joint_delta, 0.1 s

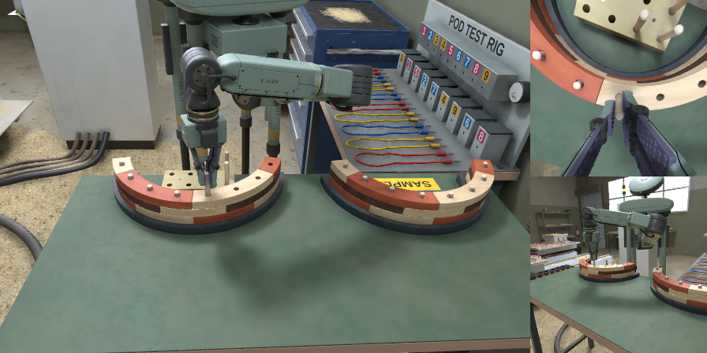R joints -20 108 70 113 66 100 86, 541 -266 118, 0 -1 -100, 6 100 -1, 9. Torso joints 587. Base. Camera 1244 -490 636, -72 38 -58, 44 90 4

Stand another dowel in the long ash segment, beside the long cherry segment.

R498484521516519484497491 B500500500
